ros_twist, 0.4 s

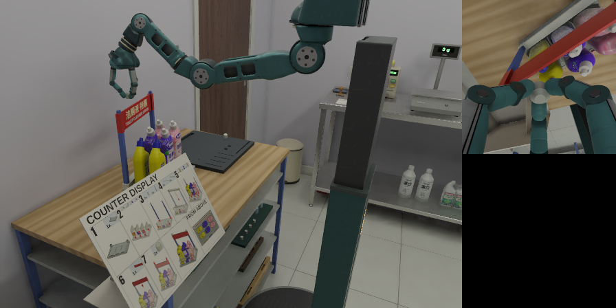R 666 171 401, -2 1 -100, -75 -67 1, 15, tips 0 -15 152, 14 8 151, -14 8 152. Base. Camera -205 1092 718, 41 -82 -41, -89 -45 2

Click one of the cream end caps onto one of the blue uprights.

twist: {linear: {x: -0.025, y: 0.145, z: -0.019}, angular: {x: -0.02, y: -0.04, z: 0.19}}
gripper: {position: 0.014}
thumb: {thumb_x: 0.000, thumb_y: 0.000, thumb_z: 0.000}
index: {index_x: 0.000, index_y: 0.000, index_z: 0.002}
middle: {middle_x: 0.000, middle_y: 0.000, middle_z: 0.000}
cmd_vel: {linear: {x: 0.000, y: 0.000}, angular: {z: 0.000}}
